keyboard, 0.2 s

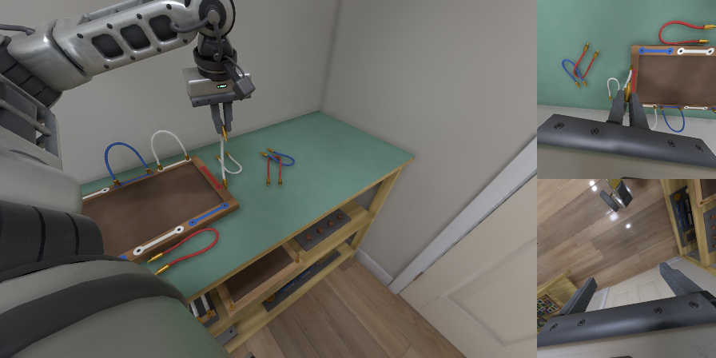R 387 244 -41, 0 100 0, -34 0 94, 110. L -101 206 411, -10 97 22, -91 0 -42, 11. Base. Head 35 41. Camera 1298, 0 66 75, 100 0 0

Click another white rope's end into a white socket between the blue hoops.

L> x10 B 0 0 1.3
